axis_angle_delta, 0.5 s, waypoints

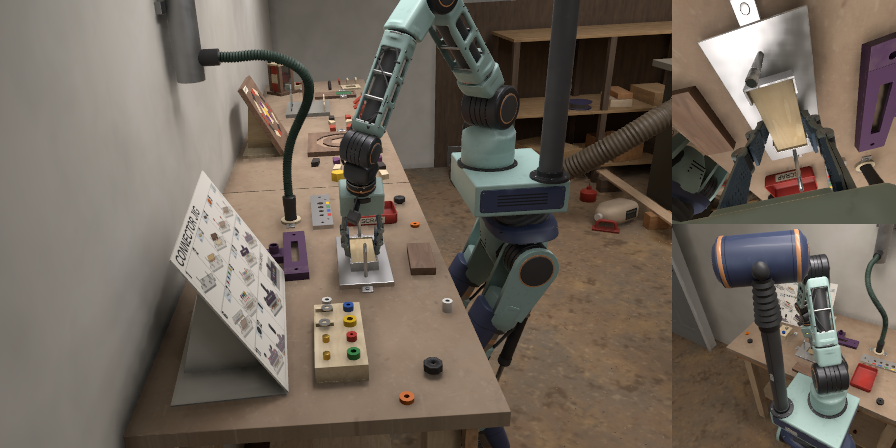R 367 185 903, 0 -34 -94, 100 -1 0, 55. Base. Camera 438 1419 1503, -1 -92 -40, -100 3 -5

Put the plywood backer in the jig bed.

position: 0.0 0.0 -0.6; rotation: 0.51 -0.85 0.14 0.6; gripper: 4.9
base: 0.0 0.0 0.0
